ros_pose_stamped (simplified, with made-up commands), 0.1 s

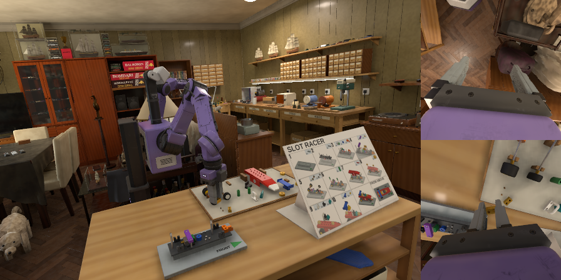R 124 -630 79, 0 1 -100, 90 44 1, 22. L 418 404 288, 0 0 -100, 0 100 0, 94. Base. Camera -164 -1340 492, 36 90 -24, 91 -39 -9
right_pose: {position: {x: 0.1240, y: -0.6298, z: 0.0793}, orientation: {x: -0.530, y: -0.848, z: -0.003, w: 0.000}}
right_gripper: {position: 0.0220}
left_pose: {position: {x: 0.4175, y: 0.4038, z: 0.2878}, orientation: {x: 0.000, y: -1.000, z: 0.000, w: 0.000}}
left_gripper: {position: 0.0940}
base: {forward: 0.0000, left: 0.0000, turn_left: 0.000}

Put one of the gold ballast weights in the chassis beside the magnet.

right_pose: {position: {x: 0.0848, y: -0.6729, z: 0.0811}, orientation: {x: -0.608, y: -0.794, z: 0.001, w: 0.001}}
right_gripper: {position: 0.0171}
left_pose: {position: {x: 0.4175, y: 0.4039, z: 0.2879}, orientation: {x: 0.000, y: -1.000, z: 0.000, w: 0.000}}
base: {forward: -0.0002, left: 0.0000, turn_left: 0.000}
